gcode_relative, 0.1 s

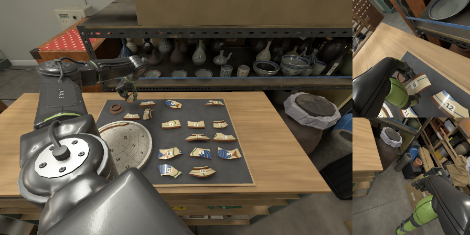R 333 -352 363, 0 0 -100, 100 0 0, 96, tips 15 -12 123, 21 106 124, 4 106 125, -13 107 122, -28 104 102. L 355 695 84, 5 -7 -100, 43 -90 8, 38, tips 15 -20 124, 24 -73 125, 6 -72 125, -10 -41 58, -22 -41 52. Base. Head 46 46. Camera 78 59 593, 49 50 -72, 71 -70 0

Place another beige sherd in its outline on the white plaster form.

T1 G91 G1 X-0.5 Y-0.1 Z0.1
T2 G91 G1 X-5.7 Y-10.2 Z4.8 A-0.9 B-0.1 C-6.7 S23.3
